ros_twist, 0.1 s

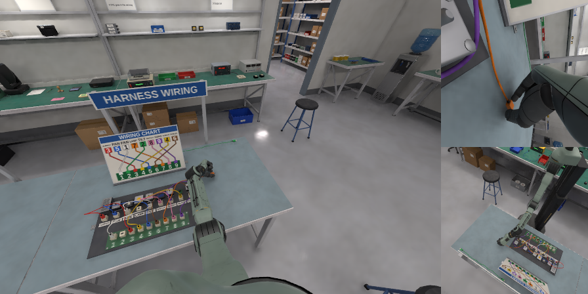R 514 583 818, 59 -27 -76, 40 92 -1, 11, tips 20 35 149, 20 77 150, 8 52 90, -13 49 80. Base. Head 46 42. Camera 88 60 1660, 52 53 -67, 72 -70 0

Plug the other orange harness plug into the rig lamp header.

twist: {linear: {x: 0.000, y: 0.000, z: 0.000}, angular: {x: 0.00, y: 0.00, z: 0.00}}
gripper: {position: 0.011}
thumb: {thumb_x: 0.000, thumb_y: 0.000, thumb_z: 0.000}
index: {index_x: 0.000, index_y: 0.000, index_z: 0.000}
middle: {middle_x: 0.000, middle_y: 0.000, middle_z: 0.000}
ring: {ring_x: 0.000, ring_y: 0.000, ring_z: 0.000}
cmd_vel: {linear: {x: 0.000, y: 0.000}, angular: {z: 0.00}}
head: {pan: 0.00, tilt: 0.00}
